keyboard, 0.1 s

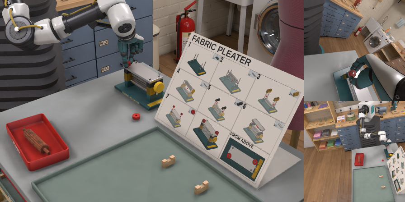R -88 675 1363, 0 100 -1, 19 1 98, 17, tips 15 31 124, 24 63 125, 6 63 125, -10 40 60, -21 39 54. Base. Camera 786, 0 52 85, 100 0 0

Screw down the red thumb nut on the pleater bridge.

> f1 s1 e10 x15 ring 0 1 -1 little 0 1 -1
